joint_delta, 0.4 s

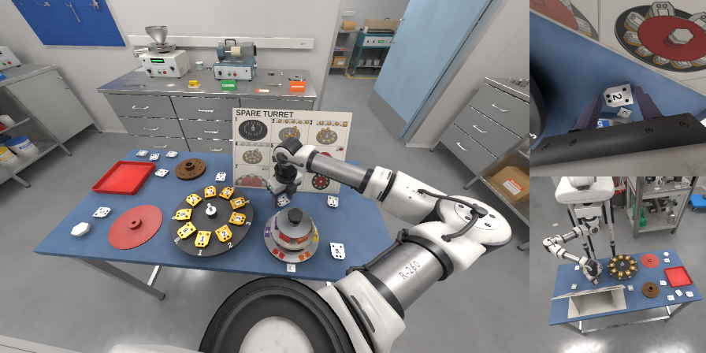R joints 61 95 -92 122 -87 85 21, 649 3 22, 0 1 -100, 65 -76 0, 58. Torso joints 611. Base. Head 8 46. Camera 250 11 554, 69 10 -72, 14 -99 0

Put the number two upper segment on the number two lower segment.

R499496491500492495501478 B500500500
